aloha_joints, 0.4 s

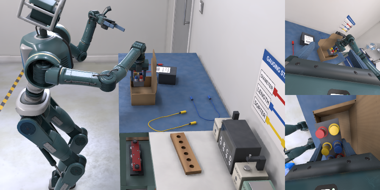R joints 81 9 -68 70 -102 99 -31, 532 1 118, 0 14 -99, 100 -2 0, 57. L joints 25 40 30 126 -89 83 15, 425 287 325, 71 -68 -19, -57 -71 42, 110. Torso joints 364. Base. Camera 370 -1657 1003, 10 85 -51, 99 -10 2
[0.429, 0.701, 0.515, 2.203, -1.559, 1.447, 0.260, 1.00, 1.411, 0.161, -1.185, 1.222, -1.774, 1.726, -0.546, 0.52, 0.364, 0.000, 0.000, 0.000]

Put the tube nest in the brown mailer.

[0.428, 0.701, 0.516, 2.204, -1.559, 1.448, 0.260, 1.00, 1.338, 0.141, -1.239, 1.131, -1.826, 1.624, -0.622, 0.43, 0.364, 0.000, 0.000, 0.000]
